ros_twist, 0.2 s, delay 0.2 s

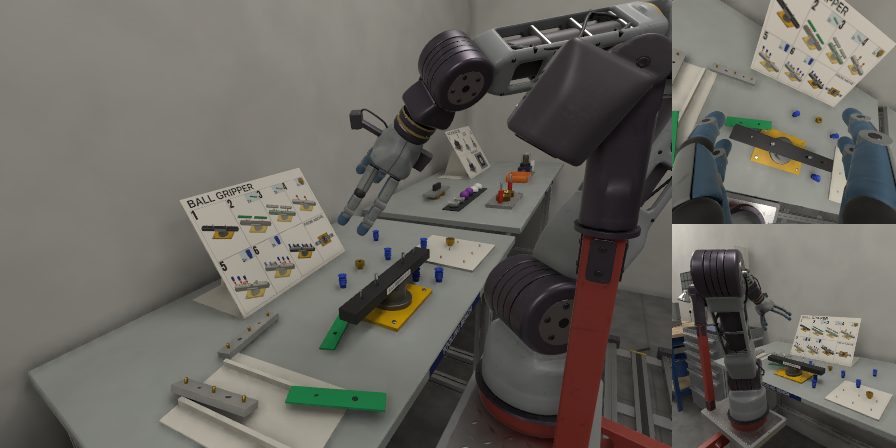R 594 78 277, 67 -9 -73, 31 -87 39, 126, tips 18 -74 147, 18 74 147, -18 74 147, -18 -74 147. Base. Camera 254 590 424, 59 -75 -30, -80 -60 -8

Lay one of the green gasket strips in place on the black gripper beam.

twist: {linear: {x: -0.019, y: 0.042, z: -0.015}, angular: {x: 0.15, y: 0.05, z: 0.04}}
gripper: {position: 0.126}
thumb: {thumb_x: 0.000, thumb_y: 0.010, thumb_z: 0.000}
index: {index_x: 0.000, index_y: -0.010, index_z: 0.000}
middle: {middle_x: 0.000, middle_y: -0.010, middle_z: 0.000}
ring: {ring_x: 0.000, ring_y: 0.010, ring_z: 0.000}
cmd_vel: {linear: {x: 0.000, y: 0.000}, angular: {z: 0.00}}
